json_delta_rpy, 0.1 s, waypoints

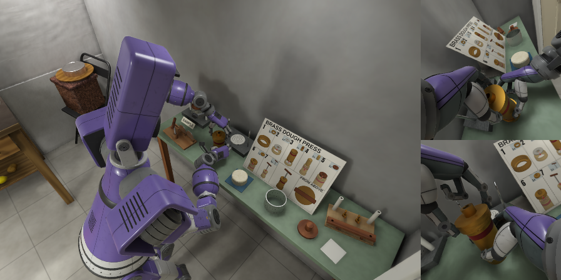R 513 220 900, 34 77 -53, 91 -41 0, 54, tips 15 13 124, 24 82 125, 7 82 125, -10 43 56. L 516 226 976, 0 1 -100, -63 78 1, 64, tips 16 -7 125, 24 -87 126, 7 -86 125, -10 -43 56. Base. Camera -5 -516 1854, 38 60 -71, 84 -54 -1

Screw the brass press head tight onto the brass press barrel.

{"right": {"position": {"x": 0.0, "y": -0.6, "z": 0.9}, "rotation": {"roll": 0.0, "pitch": 0.1, "yaw": 0.4}, "grip": 0.41, "thumb": {"thumb_x": 2.9, "thumb_y": 37.5, "thumb_z": -10.2}, "index": {"index_x": -1.9, "index_y": -19.8, "index_z": -3.0}, "middle": {"middle_x": -0.3, "middle_y": -19.7, "middle_z": -4.9}, "ring": {"ring_x": 0.0, "ring_y": -0.8, "ring_z": 0.5}}, "left": {"position": {"x": 1.3, "y": -1.1, "z": 0.0}, "rotation": {"roll": 0.2, "pitch": 0.3, "yaw": -32.5}, "grip": 0.52, "thumb": {"thumb_x": 0.3, "thumb_y": -21.4, "thumb_z": -2.0}, "index": {"index_x": -1.1, "index_y": 11.0, "index_z": -0.2}, "middle": {"middle_x": -0.7, "middle_y": 9.7, "middle_z": -1.3}, "ring": {"ring_x": 0.0, "ring_y": 0.4, "ring_z": 0.3}}, "base": {"forward": 0.2, "left": 0.1, "turn_left": 0.0}}
